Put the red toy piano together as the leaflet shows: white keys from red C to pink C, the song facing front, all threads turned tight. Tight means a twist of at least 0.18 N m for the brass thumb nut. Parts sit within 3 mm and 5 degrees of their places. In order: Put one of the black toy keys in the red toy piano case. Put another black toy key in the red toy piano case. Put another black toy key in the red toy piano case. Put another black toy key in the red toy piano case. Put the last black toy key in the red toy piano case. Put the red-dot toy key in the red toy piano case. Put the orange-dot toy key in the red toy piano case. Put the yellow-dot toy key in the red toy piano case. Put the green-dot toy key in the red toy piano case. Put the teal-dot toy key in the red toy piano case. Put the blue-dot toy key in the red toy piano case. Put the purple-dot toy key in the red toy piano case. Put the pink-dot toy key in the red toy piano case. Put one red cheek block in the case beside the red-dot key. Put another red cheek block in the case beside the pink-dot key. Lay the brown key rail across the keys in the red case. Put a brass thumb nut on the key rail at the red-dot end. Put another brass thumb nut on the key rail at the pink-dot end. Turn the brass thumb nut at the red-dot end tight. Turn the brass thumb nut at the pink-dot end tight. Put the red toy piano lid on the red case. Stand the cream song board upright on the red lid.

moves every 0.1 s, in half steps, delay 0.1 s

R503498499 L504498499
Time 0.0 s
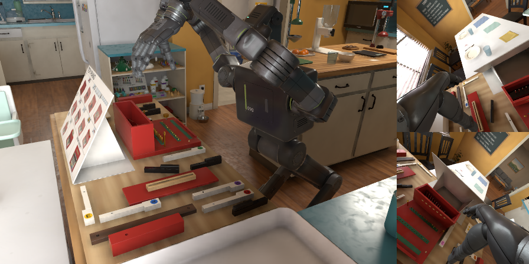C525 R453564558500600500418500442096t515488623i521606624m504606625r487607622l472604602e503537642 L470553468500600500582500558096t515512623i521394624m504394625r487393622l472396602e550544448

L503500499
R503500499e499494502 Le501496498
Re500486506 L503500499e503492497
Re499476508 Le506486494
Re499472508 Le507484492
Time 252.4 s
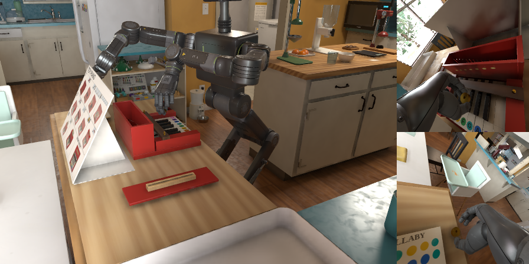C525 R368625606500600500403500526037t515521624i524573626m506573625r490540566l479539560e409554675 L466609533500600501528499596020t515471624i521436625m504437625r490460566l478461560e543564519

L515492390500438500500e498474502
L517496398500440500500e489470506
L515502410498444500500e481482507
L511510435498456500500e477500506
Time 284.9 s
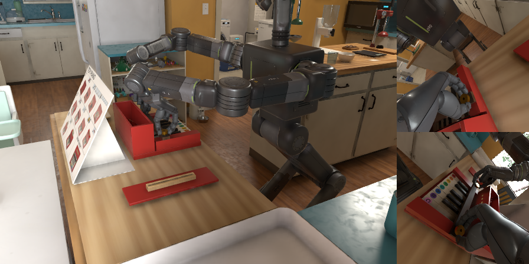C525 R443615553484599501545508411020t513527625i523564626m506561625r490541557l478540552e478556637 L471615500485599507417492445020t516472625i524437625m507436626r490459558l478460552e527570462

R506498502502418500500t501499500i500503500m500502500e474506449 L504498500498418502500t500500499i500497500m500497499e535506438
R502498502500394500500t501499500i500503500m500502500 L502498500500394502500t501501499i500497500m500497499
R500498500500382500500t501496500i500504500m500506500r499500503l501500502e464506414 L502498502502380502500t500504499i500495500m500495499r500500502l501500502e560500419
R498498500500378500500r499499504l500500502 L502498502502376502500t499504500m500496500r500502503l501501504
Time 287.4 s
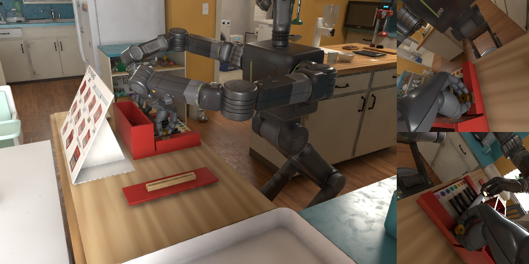C525 R443615553484599499561509421017t513530624i524563625m505561624r490540560l479540555e476556634 L471616500484599504428492431017t516469624i524438625m506436625r490460563l479460557e529570457

R510494498498516502500t507518494m501497499r500501498l500501498 Lt501473489i498513496m499514494r500500497l500500498
Rt507517495i498491497l500501498 Lt500476491i498510497m500511495l500500498
Rt507516495i498492497m500497499r500501499 Lt500480493i498507497m501509496r500499497l500499498
Rt507516495r499501499l500501499 Lt499484495i498505498m500507497l500499498
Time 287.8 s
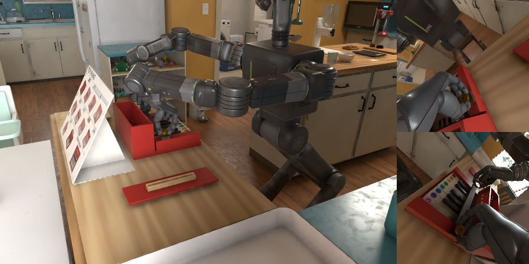C525 R443615553483599501545508411018t513530624i524563625m506562624r490541558l478541552e478556638 L471616500485599507416491446017t516470624i524439625m505437625r490460560l479460554e527570461

Rt503508498i500496499m500499499 Lt499491498i499503499m500504499r500500499l500500499
R510496498502498500500t499500500i501500500m501500500r500500501l500500501 Lt500499500i501500500m499500500r500501501l500501501
R510496500502480500500t500499500i500501500m500501500r501499501 L504496500500480500500t500500499i501499500m500499500
R508496502502448500500t501500500i500502500m500502500 L504496500500448500500t500500499i500498500m500498499r500500501e522502463
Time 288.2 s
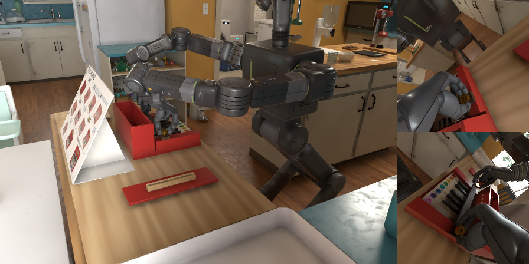C525 R443615553484599501545509411020t512528624i524563625m506562624r490541557l478542552e478556638 L471615500485599507416491446020t516472625i524438625m506436625r490459559l478460553e527570461

R504498502500416500500t501500500i500503501m500502500 L504498500500416502500t500500499i500498500m500498499r500500501
R500498500500392500500t501499500i500503501m500502500e464504424 L504498500498392502500t501501500i500497500m500497500
R500498500500382500500t501496499i500504500m500505500r500500502l500500502 L502500502500380500500t500504500i500495500m500495500r500500502l501500502
R498496500502378500500m500504501r499500504 L500498504502376502500i500495500m500497500r500499503l501501503e559488429
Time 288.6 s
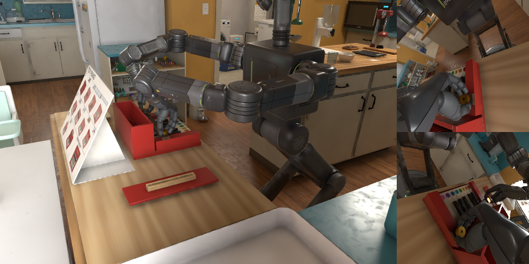C525 R444615553485599493582509444025t513525625i524566626m506565624r491540558l478541552e473557629 L471615500483599498453490412024t516473624i524436625m506434625r490460560l478460554e534571450

R498498502502384500500t502498500m500503501r499499504l501498503 L500498504502384502500t499502500m500498500r500500504
R500498502502396500500t501500500i500501500r500498503l500499503e482496421 L502494504502396502500i499498501r500500503l500501502
R500496502500422500500t501501500m500501500r500500502l500500503 L502496504502422502500m501499501l500500502
R500496500502458500500r500500502l500500503 L502496504502458504500r500500502
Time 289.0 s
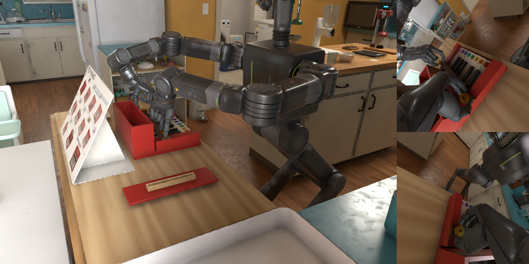C525 R444615553494599485598508519032t515522624i524569625m506569625r490539562l478540556e468558612 L471615500490599487530490405031t516477624i524430625m506431625r490460564l479461557e544567439

Rt500501500 Ll500500502
Rr500500502
R502498500500500502500 L502498498500500500500
Rl501499501
